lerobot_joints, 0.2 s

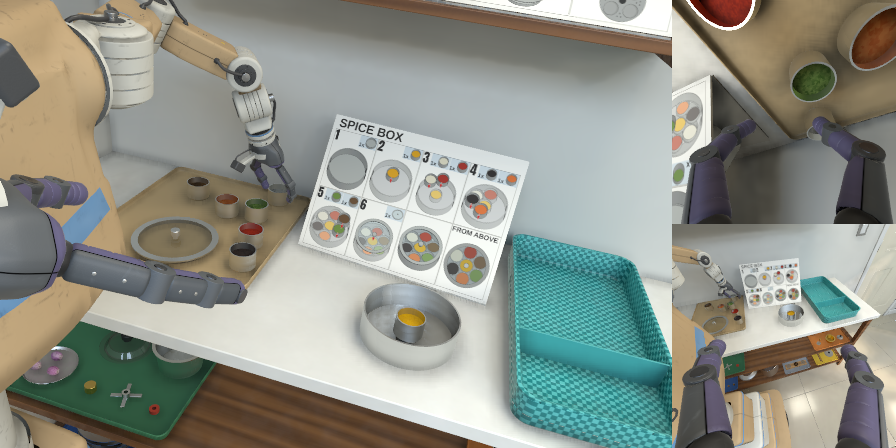R joints 88 38 -37 141 -68 8 -138, 278 -27 457, 18 86 -47, 96 -25 -8, 126, tips 0 -74 146, 0 74 147. L joints 87 124 -114 89 -45 -9 30, 62 759 87, 15 33 -93, -91 41 0, 64, tips 0 41 146, 0 -40 147. Torso joints 591. Base. Camera 473 -286 659, -21 84 -50, 94 31 12
{"right_j1.pos": 88.0, "right_j2.pos": 38.3, "right_j3.pos": -36.8, "right_j4.pos": 141.5, "right_j5.pos": -68.5, "right_j6.pos": 8.5, "right_j7.pos": -137.7, "right_grip.pos": 100, "right_thumb_x.pos": 0.0, "right_thumb_y.pos": -74.4, "right_thumb_z.pos": 146.1, "right_index_x.pos": 0.0, "right_index_y.pos": 73.6, "right_index_z.pos": 146.7, "left_j1.pos": 87.4, "left_j2.pos": 123.7, "left_j3.pos": -113.6, "left_j4.pos": 88.7, "left_j5.pos": -45.5, "left_j6.pos": -8.6, "left_j7.pos": 30.0, "left_grip.pos": 51, "left_thumb_x.pos": 0.0, "left_thumb_y.pos": 40.8, "left_thumb_z.pos": 146.1, "left_index_x.pos": 0.0, "left_index_y.pos": -39.8, "left_index_z.pos": 146.6, "t1.pos": 590.6, "forward.pos": 0.0, "left.pos": 0.0, "turn_left.pos": 0.0}

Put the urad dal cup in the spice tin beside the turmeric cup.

{"right_j1.pos": 88.0, "right_j2.pos": 38.3, "right_j3.pos": -36.8, "right_j4.pos": 141.5, "right_j5.pos": -68.5, "right_j6.pos": 8.5, "right_j7.pos": -137.7, "right_grip.pos": 100, "right_thumb_x.pos": 0.0, "right_thumb_y.pos": -74.4, "right_thumb_z.pos": 146.1, "right_index_x.pos": 0.0, "right_index_y.pos": 73.6, "right_index_z.pos": 146.8, "left_j1.pos": 87.7, "left_j2.pos": 120.6, "left_j3.pos": -116.0, "left_j4.pos": 76.0, "left_j5.pos": -42.7, "left_j6.pos": -1.4, "left_j7.pos": 25.6, "left_grip.pos": 51, "left_thumb_x.pos": 0.0, "left_thumb_y.pos": 41.6, "left_thumb_z.pos": 146.1, "left_index_x.pos": 0.0, "left_index_y.pos": -39.9, "left_index_z.pos": 146.6, "t1.pos": 590.5, "forward.pos": -0.1, "left.pos": 0.1, "turn_left.pos": 0.0}
